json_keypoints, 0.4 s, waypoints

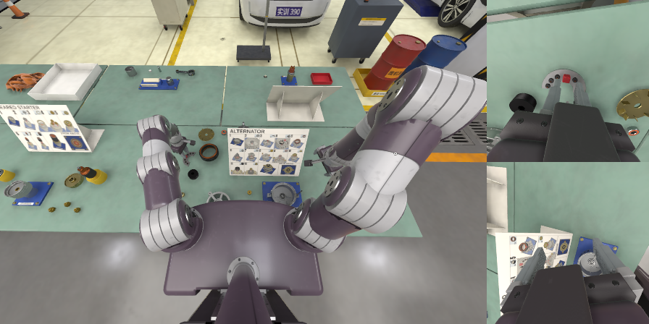R 342 -351 280, 33 -19 -92, -90 -37 -24, 94. L 528 365 49, 0 0 -100, 95 -30 0, 28. Base. Head 0 62. Camera 7 0 918, 47 0 -88, 0 -100 0
{"right": {"points": [302.5, -327.6, 391.1, 393.3, -329.8, 294.1, 291.0, -371.6, 266.3]}, "left": {"points": [528.4, 365.3, 168.9, 551.3, 357.9, 48.8, 505.1, 372.5, 48.9]}, "base": [0.0, 0.0, 0.000], "head": [0.001, 1.081]}

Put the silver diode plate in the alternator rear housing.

{"right": {"points": [302.9, -326.8, 391.4, 393.8, -329.3, 294.5, 291.2, -370.5, 266.5]}, "left": {"points": [524.3, 365.3, 144.9, 547.3, 357.9, 24.8, 501.1, 372.5, 24.9]}, "base": [0.2, 0.5, 0.000], "head": [-0.014, 1.082]}
